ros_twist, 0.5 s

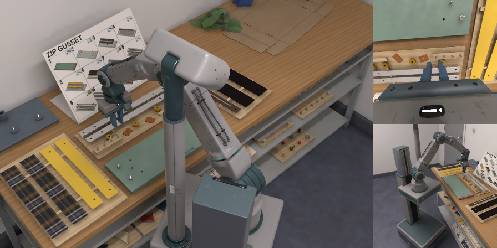R 263 502 107, 1 0 -100, -88 47 -1, 16. Base. Camera -816 -141 1379, 65 23 -72, 34 -94 0

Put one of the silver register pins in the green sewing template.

twist: {linear: {x: -0.001, y: 0.013, z: -0.018}, angular: {x: 0.00, y: 0.00, z: -0.04}}
gripper: {position: 0.016}
cmd_vel: {linear: {x: 0.000, y: 0.000}, angular: {z: 0.000}}
